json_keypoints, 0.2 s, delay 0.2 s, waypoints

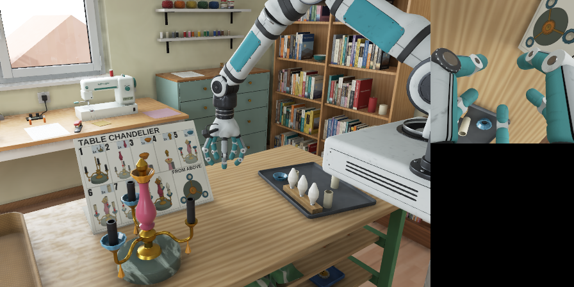R 620 187 169, 0 1 -100, 86 -51 0, 70, tips 0 -43 147, 41 -13 147, 25 35 146, -25 35 147, -41 -13 147. Base. Camera -332 748 628, 82 -46 -34, -49 -87 -1
{"arm": {"points": [619.7, 185.7, 289.0, 581.2, 209.3, 169.1, 658.5, 163.8, 168.9], "thumb": [0.0, -42.8, 146.8], "index": [40.9, -13.3, 146.8], "middle": [25.0, 34.8, 146.5], "ring": [-25.0, 34.9, 146.6], "little": [-41.1, -13.2, 146.9]}, "base": [0.0, 0.0, 0.000]}

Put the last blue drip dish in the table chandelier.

{"arm": {"points": [636.8, 86.7, 262.5, 597.6, 108.5, 142.4, 676.4, 65.6, 142.5], "thumb": [0.0, -43.0, 146.9], "index": [41.2, -13.6, 147.1], "middle": [25.7, 34.6, 147.3], "ring": [-25.8, 34.7, 146.6], "little": [-41.2, -13.6, 147.1]}, "base": [0.5, -0.4, -0.001]}
